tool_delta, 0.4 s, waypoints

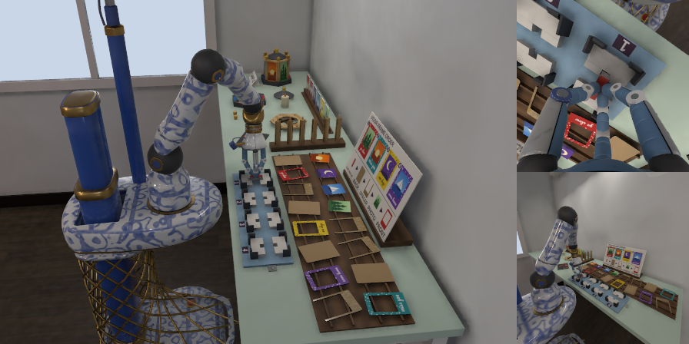R -14 854 1401, 2 97 -24, -11 24 96, 3, tips 0 -14 146, 6 4 147, -7 4 147. Base. Camera 895, 0 52 85, 100 0 0

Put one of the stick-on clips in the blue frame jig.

R500500504484499500497t500506497i493496496m507497496 B500500500
